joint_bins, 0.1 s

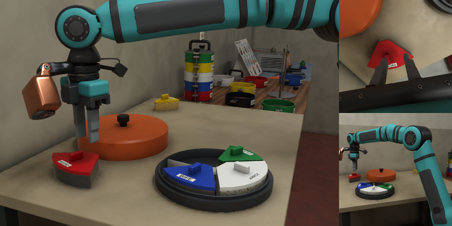R joints -35 21 77 0 82 -43, 724 456 102, 0 0 -100, -98 22 0, 36. Camera 222 979 354, 48 -83 -28, -87 -50 1

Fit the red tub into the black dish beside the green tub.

128 129 128 128 127 128 83
